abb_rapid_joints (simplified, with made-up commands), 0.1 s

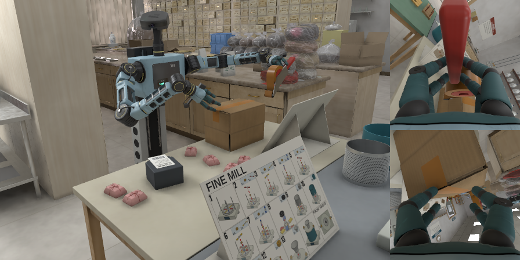R joints 40 30 -28 108 -101 74 84, 509 -26 1025, 24 81 -54, -85 44 30, 60, tips 19 -38 131, 19 38 131, -19 38 131, -19 -38 131. L joints 119 96 -110 81 -33 44 -93, 555 535 1135, 90 -38 -22, -2 -54 84, 15, tips 19 15 130, 19 -16 130, -19 -16 130, -19 15 130. Torso joints 665. Base. Camera 1529 -1102 1396, -69 64 -33, 69 73 -3
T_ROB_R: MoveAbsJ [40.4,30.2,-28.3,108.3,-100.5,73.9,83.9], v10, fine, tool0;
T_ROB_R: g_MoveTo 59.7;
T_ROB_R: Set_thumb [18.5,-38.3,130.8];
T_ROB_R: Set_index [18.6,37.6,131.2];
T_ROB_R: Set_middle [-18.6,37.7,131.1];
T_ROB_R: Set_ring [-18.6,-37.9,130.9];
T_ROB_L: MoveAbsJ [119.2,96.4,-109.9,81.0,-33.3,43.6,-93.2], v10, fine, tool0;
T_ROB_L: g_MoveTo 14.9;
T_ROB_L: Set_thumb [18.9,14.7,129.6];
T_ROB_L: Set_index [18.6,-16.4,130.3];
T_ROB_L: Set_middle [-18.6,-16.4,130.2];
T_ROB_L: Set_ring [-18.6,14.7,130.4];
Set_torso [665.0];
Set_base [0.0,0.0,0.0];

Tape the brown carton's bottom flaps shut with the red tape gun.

T_ROB_R: MoveAbsJ [38.2,30.7,-26.0,103.2,-95.9,76.1,98.2], v300, fine, tool0;
T_ROB_R: g_MoveTo 60.2;
T_ROB_R: Set_thumb [18.5,-38.5,130.8];
T_ROB_R: Set_index [18.6,38.2,131.2];
T_ROB_R: Set_middle [-18.6,38.0,131.1];
T_ROB_R: Set_ring [-18.6,-38.5,130.9];
T_ROB_L: MoveAbsJ [118.9,97.1,-109.6,83.5,-34.2,42.0,-91.5], v100, fine, tool0;
T_ROB_L: g_MoveTo 0.2;
T_ROB_L: Set_thumb [18.8,-12.5,114.2];
T_ROB_L: Set_index [17.6,23.6,103.3];
T_ROB_L: Set_middle [-19.6,24.4,100.3];
T_ROB_L: Set_ring [-20.6,-22.3,106.4];
Set_base [0.0,-0.2,0.0];
